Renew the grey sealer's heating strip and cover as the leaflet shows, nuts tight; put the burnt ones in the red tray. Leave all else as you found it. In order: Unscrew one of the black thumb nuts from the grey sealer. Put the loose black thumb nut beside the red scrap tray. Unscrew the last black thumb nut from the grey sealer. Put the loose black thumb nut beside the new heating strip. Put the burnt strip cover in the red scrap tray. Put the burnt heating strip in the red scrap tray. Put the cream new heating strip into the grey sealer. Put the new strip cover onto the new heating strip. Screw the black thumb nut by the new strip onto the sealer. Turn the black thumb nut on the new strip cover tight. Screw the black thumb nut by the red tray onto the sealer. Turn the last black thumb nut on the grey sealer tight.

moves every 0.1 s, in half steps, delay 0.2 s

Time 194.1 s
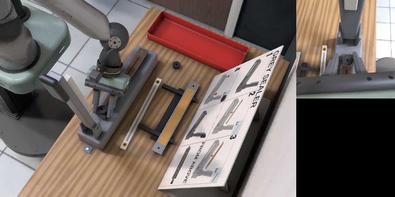C561 R467755376482584448405499532032e404661434

R490500518
R505500542
R515500557
R514502536
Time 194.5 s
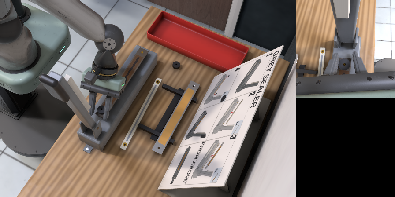C561 R466755380483583448405500531033e402660437

R510500505
hold
hold
hold
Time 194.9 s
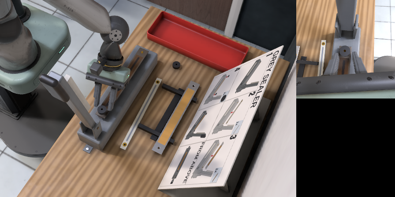C561 R469755384482583448405500532032e404661437

R498498489500492500500
R494498480500486500500
R494498483500486500500
R496500491500486500500
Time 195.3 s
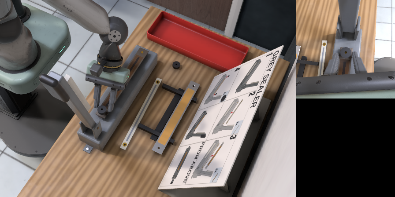C561 R468755382485583447404500526032e402660438

R500498496
hold
hold
R498500501500498500500
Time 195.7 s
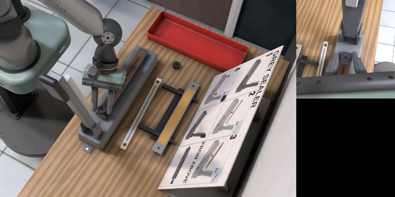C561 R468754380488583446402500520032e401660439

hold
R500500500
R502502499500500500468
hold
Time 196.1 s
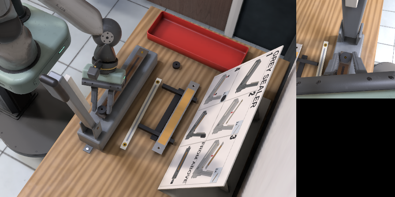C561 R467754380489583446402500519032e401660439

R500500500
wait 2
R500498500
R500496500
R500496500
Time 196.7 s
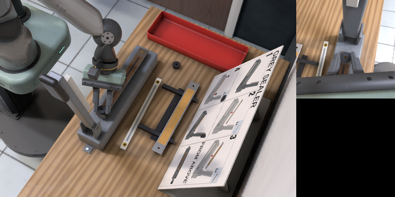C561 R468754380489583446402500519024e401660439

hold
hold
R500490500
R503480498
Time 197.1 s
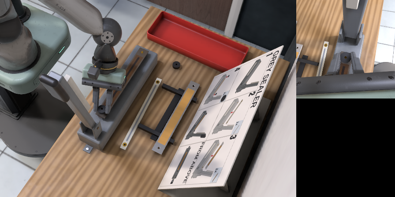C561 R468754380489583446402500519024e401659439

R518478491
R535486477500498500500
R555506460500494500500
R566526443500494500500
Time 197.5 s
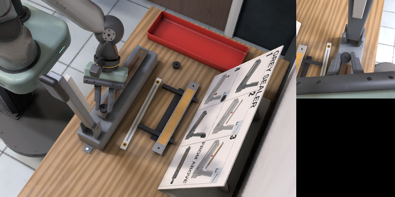C561 R470750379489583446402500519024e401659439

R563542435500494500500e550540418
R555548431499492498500
R546552427499492498500
R539556427499492498500
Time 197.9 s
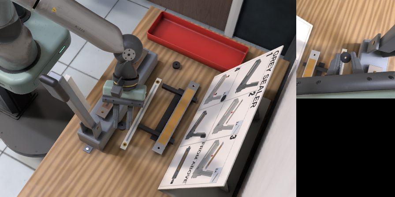C561 R484757366491584446401499515024e410666424

R527556435499494498500
R516554447499494498500
R507540470
R502526489
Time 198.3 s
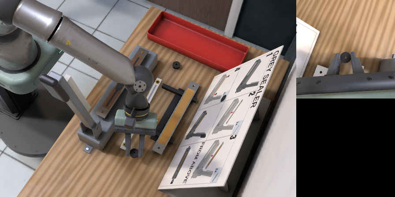C561 R491769351494584446401499510024e419676411

R501514502
R500508500
hold
hold
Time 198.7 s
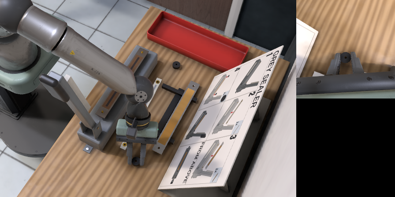C561 R492774348495583445400500509024e421679407

R500500500500500500512
hold
hold
hold
hold
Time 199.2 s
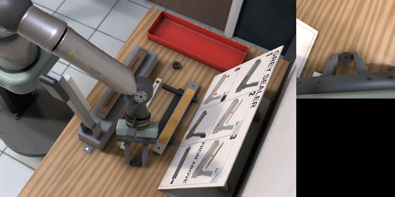C561 R492774348495583445400500509036e421679407

hold
R500482500
R498460504500502500510
R495448525500508500500
R491444549500512500500
R487446572500516500500e484470541
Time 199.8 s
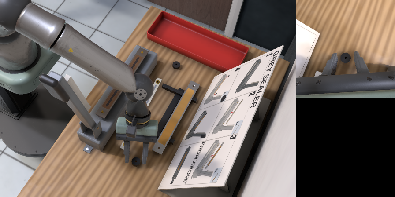C561 R492770349495583445400500509046e420678409

R483454587501518502500
R482462595501518502500
R482466597500520500500
R481472600500520500500
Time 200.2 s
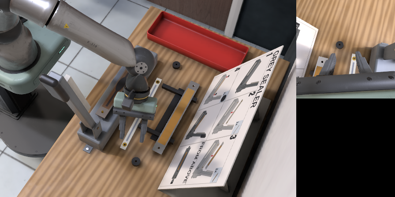C561 R489758363489583446402500520046e417671418

R481476603501520502500
R481482603503520501500
R482490597503518501500
R483508585501516502500
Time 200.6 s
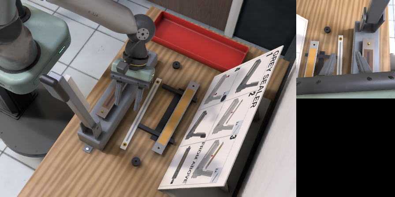C561 R484751389480583449407500536046e414665432

R487524565500514500500
R494528535500508500500
R498524511
R501518502
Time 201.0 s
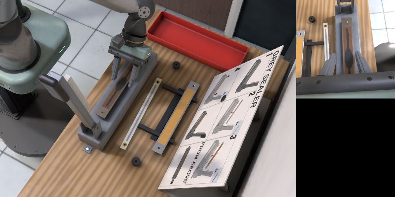C561 R481753404475584451411500546046e414664435

R501510502
hold
hold
R499500498500500500460
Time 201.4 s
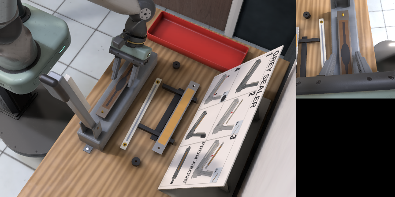C561 R481757406474584452412500547046e416665435

R499500498500500500460
R500500500500500500460
R500500500500500500490
R500500500500500500490
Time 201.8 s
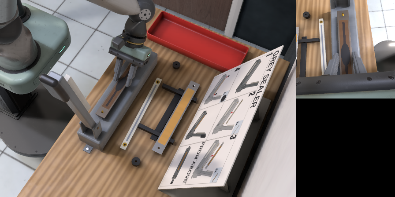C561 R481757406474584452412500547031e416665435

R500500500500500500490
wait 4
R500484500
R504468502500498500500
R516466511500488500500
R529472519500476500500
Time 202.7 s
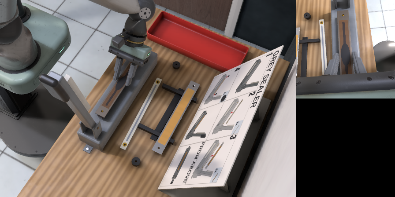C561 R481753406475584451411500546031e415664436

R542482528500468500500e501500502
R551492534500466500500
R552500536500466500500
R551502538500464500500
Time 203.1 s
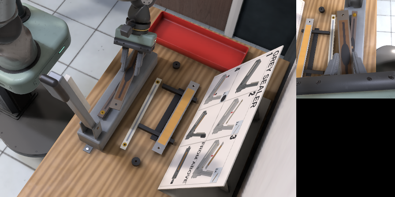C561 R489749411484584448404500529031e415664437

R552506536500464500500
R553506537500466500500
R553506537500466500500
R553510537500464500500
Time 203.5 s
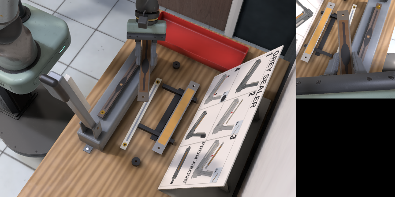C561 R500750419498584445400499502031e418665437

R551510538502464499500
R551510538501466497500
R551510538499466498500
R551512538500464500500e523514488
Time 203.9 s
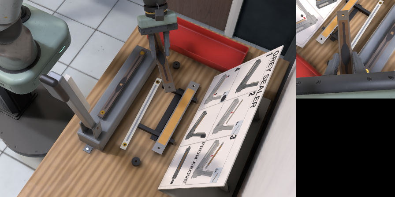C561 R513752428515584447404500472031e424668436

R550512537500464500500
R548514538500466500500
R550514541502466499500
R549514540502464499500
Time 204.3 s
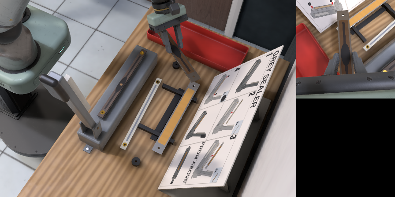C561 R523755436527584452414499450031e429671434

R549516540500464500500
R549516540500464500500
R547518539500466500500
R544518536501468497500
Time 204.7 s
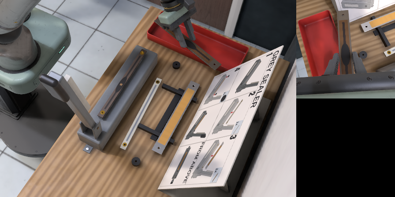C561 R535758445539584462431499428031e435675433

R537518531501472497500
R524514523500480500500e517520486
R512508511500490500500e510512489
hold
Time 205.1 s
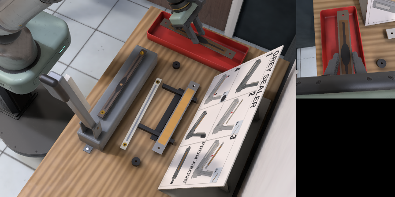C561 R544762452547584471449499414031e441679431

hold
R500500500
R500504500
R501522502500498500500
R500540504
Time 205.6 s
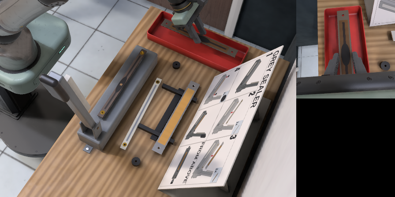C561 R545763453548584473451500413031e442681430

R499542503500498500500
R501534502
R499524498
R500514500
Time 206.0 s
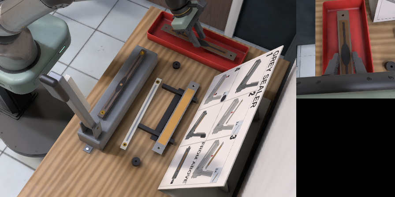C561 R545771454548584473452500412031e445684430

hold
R500500500
hold
hold
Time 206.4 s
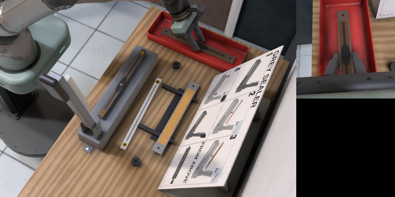C561 R545774453548584474452500412031e446684430

R500500500500500500515
hold
hold
hold
hold
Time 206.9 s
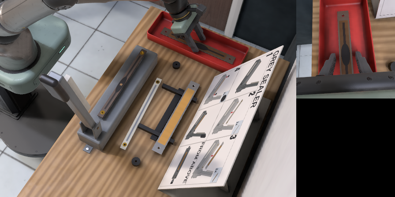C561 R545774453548584474452500412046e446684430

hold
R500486500
R499470498500502500486
R494458494500514500500
R487452487500526500500
R473450477500532500500
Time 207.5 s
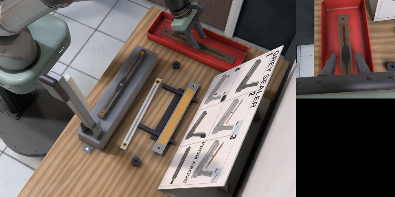C561 R544769453548584473450500413032e444683430

R461454468500536500500
R452462462501538502500e470476505
R449470457501538502500e471478502
R446476454500538500500e468478506
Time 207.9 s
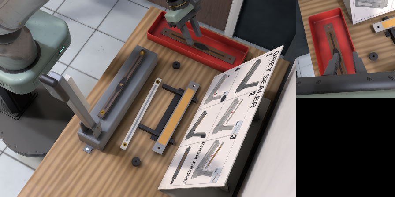C561 R538759448539584462430500429032e439677433

R444480458500538500500e469480508
R443484456498538501500e471482507
R443488456498538501500
R443490456500538500500
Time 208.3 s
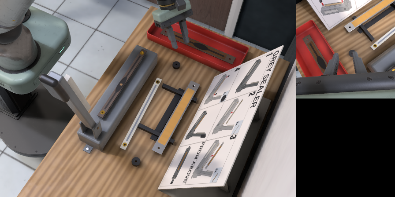C561 R525753438527584452412501452032e432672434

R442492454501538502500
R440494455501538502500
R441496457498538501500
R441496457498538501500
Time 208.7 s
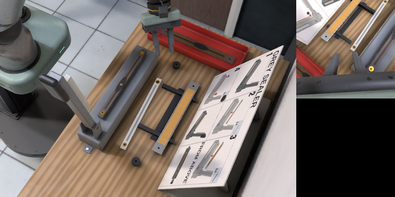C561 R510751427509584447401500483032e424668436

R441498457500538500500
R441500457500538500500
R440502458501536502500
R442506459501536502500
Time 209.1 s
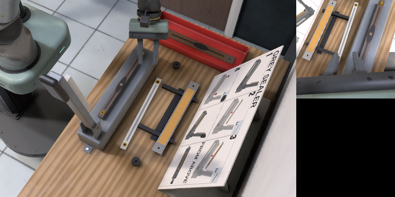C561 R499751418496584446400501509032e420666437

R442508459500538500500
R447514463498536501500
R456518469498530501500
R475522483500518500500e504504483
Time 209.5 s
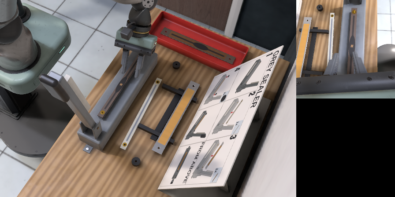C561 R486752409480584449407500537032e416664437

R491522494
R500516500
R501508502
R500504500
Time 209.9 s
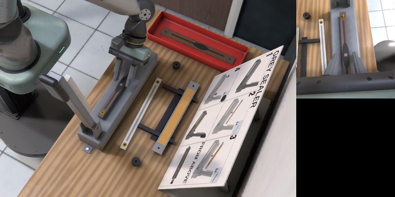C561 R481757406474584452412500547032e416665434

hold
hold
R500500500500500500468
hold
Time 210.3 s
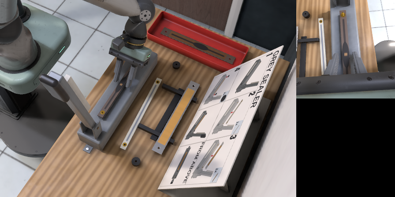C561 R481758406475584452412500547032e417665434

hold
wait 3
R500492500
R500484500
R501476502
